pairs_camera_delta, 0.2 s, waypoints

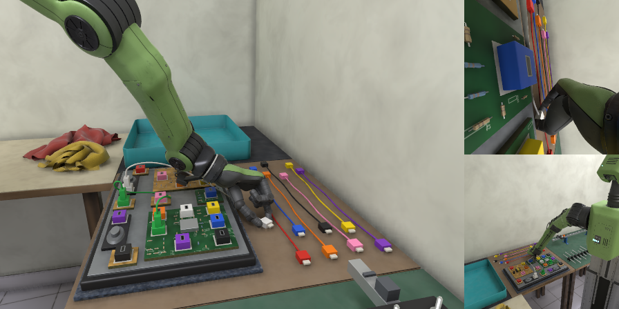R 66 140 667, 45 86 -24, 79 -25 57, 6, tips 13 32 124, 16 61 125, 7 44 70, -10 40 61. Base. Camera 359, -1 -95 -32

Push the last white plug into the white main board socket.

position x=+1 y=-15 z=-5 rotation rx=+0.1 ry=-0.1 rz=+0.0 grip=-6 thumb thumb_x=+4 thumb_y=+15 thumb_z=-5 index index_x=+3 index_y=-15 index_z=-5 middle middle_x=+0 middle_y=+0 middle_z=-5 ring ring_x=+0 ring_y=+1 ring_z=-4 | base forward=+0 left=+0 turn_left=+0.1
